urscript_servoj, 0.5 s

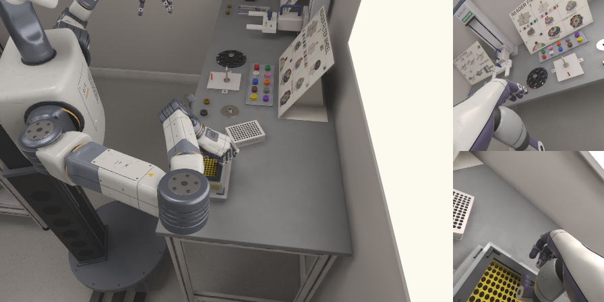R joints 92 41 -104 132 45 -96 113, 467 -147 98, 6 -3 -100, 94 -34 7, 16, tips 17 25 106, 17 68 107, 6 43 74, -10 40 65, -21 39 59. L joints -33 67 76 118 85 -98 6, 344 517 272, 0 0 -100, -100 0 0, 96, tips 15 12 123, 21 -106 124, 4 -106 125, -13 -107 122, -28 -104 102. Torso joints 640. Base. Camera 345 -775 869, 14 64 -75, 98 -22 0
servoj([1.6090, 0.7187, -1.8153, 2.3044, 0.7854, -1.6737, 1.9666]) # right
rq_move(213) # right
set_thumb([0.017, 0.025, 0.106]) # right
set_index([0.017, 0.068, 0.107]) # right
set_middle([0.006, 0.043, 0.074]) # right
set_ring([-0.010, 0.040, 0.065]) # right
set_little([-0.021, 0.039, 0.059]) # right
servoj([-0.5729, 1.1705, 1.3293, 2.0662, 1.4921, -1.7089, 0.1059]) # left
rq_move(0) # left
set_thumb([0.015, 0.012, 0.123]) # left
set_index([0.021, -0.106, 0.124]) # left
set_middle([0.004, -0.106, 0.125]) # left
set_ring([-0.013, -0.107, 0.122]) # left
set_little([-0.028, -0.104, 0.102]) # left
set_torso([0.640])
set_base([0.000, 0.000, 0.0000])

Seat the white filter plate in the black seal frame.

servoj([1.6831, 0.7259, -1.7801, 2.3185, 0.8791, -1.6891, 1.9444]) # right
rq_move(212) # right
set_index([0.017, 0.069, 0.107]) # right
set_ring([-0.010, 0.040, 0.066]) # right
servoj([-0.5698, 1.1797, 1.3354, 2.0616, 1.4977, -1.7168, 0.1099]) # left
set_torso([0.636])
